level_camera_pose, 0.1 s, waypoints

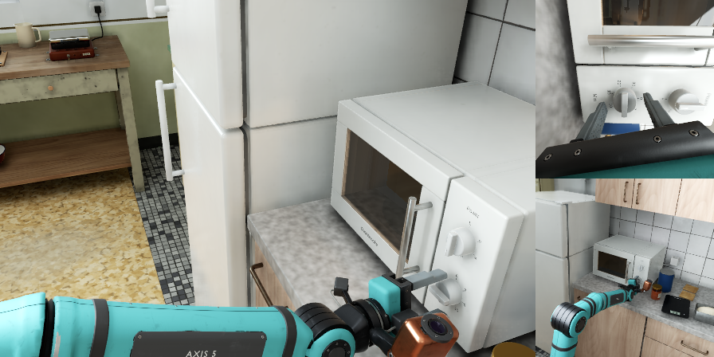R 279 558 596, 90 2 43, -8 -97 23, 63. Camera 607, 0 49 87, 100 0 0
R570639399590502543492403523063

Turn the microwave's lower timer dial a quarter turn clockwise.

R563639396590502543492403523103
